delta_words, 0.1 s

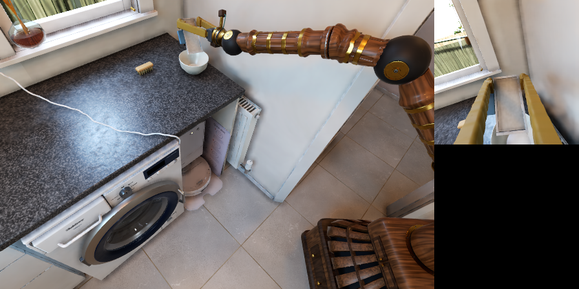R -74 603 1135, -58 22 78, 81 13 57, 84. Camera 1712, 7 81 59, 100 -9 0

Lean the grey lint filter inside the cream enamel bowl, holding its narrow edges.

R down 12 near 1 tipaway 0 close 10
